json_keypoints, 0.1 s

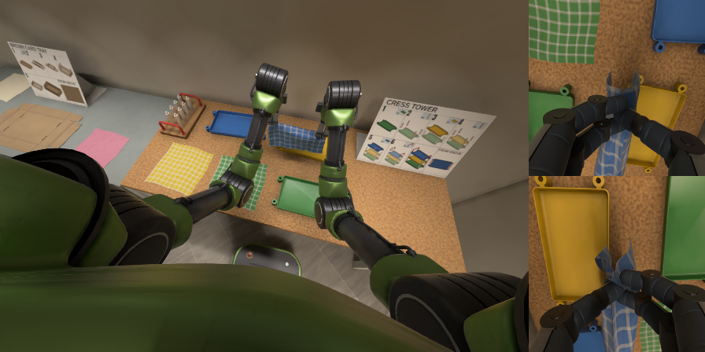R 618 -97 228, 0 0 -100, -100 0 0, 0, tips 0 -2 143, 12 11 143, -12 6 146. L 618 96 239, 0 0 -100, 100 0 0, 0, tips 0 6 140, 12 2 141, -12 5 144. Base. Camera 98 15 774, 45 10 -89, 22 -97 0
{"right": {"points": [618.0, -96.9, 347.8, 627.7, -96.7, 227.8, 607.7, -96.8, 227.9], "thumb": [0.0, -1.8, 143.4], "index": [11.5, 11.2, 142.6], "middle": [-11.5, 5.8, 146.3]}, "left": {"points": [618.7, 96.3, 359.3, 628.4, 96.1, 239.2, 608.4, 96.2, 239.3], "thumb": [0.0, 5.7, 139.9], "index": [11.5, 1.6, 141.2], "middle": [-11.5, 5.4, 143.7]}, "base": [0.0, 0.0, 0.000]}

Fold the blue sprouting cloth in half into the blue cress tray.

{"right": {"points": [618.0, -97.1, 347.8, 627.6, -96.9, 227.8, 607.6, -97.0, 227.8], "thumb": [0.0, 25.0, 124.5], "index": [11.5, -1.5, 136.7], "middle": [-11.5, -20.4, 131.0]}, "left": {"points": [618.7, 96.5, 359.3, 628.4, 96.5, 239.3, 608.4, 96.5, 239.3], "thumb": [0.0, -11.7, 129.8], "index": [11.5, 12.7, 134.3], "middle": [-11.5, 23.6, 132.1]}, "base": [12.2, 58.9, 0.013]}
